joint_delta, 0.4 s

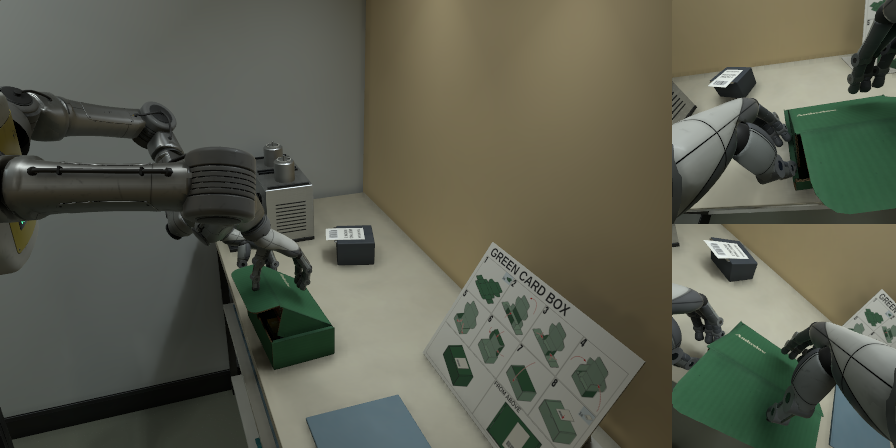R joints 86 40 -108 114 44 -62 108, 601 -38 977, -14 -1 -99, 99 6 -14, 86, tips 10 0 133, 25 102 136, 7 102 136, -12 102 132. L joints 61 50 -100 115 10 -56 138, 584 90 909, 4 -43 -90, -96 -26 8, 32, tips 15 -27 134, 25 -75 135, 7 -76 135, -12 -76 132. Torso joints 840. Base. Camera 376 -1119 1651, 29 85 -43, 95 -32 -1

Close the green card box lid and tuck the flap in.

R498499500499497500500499t500501501i500500500m500500500r500500500 L496497498497492496501494t500493499i499504499m500503499 B500500500
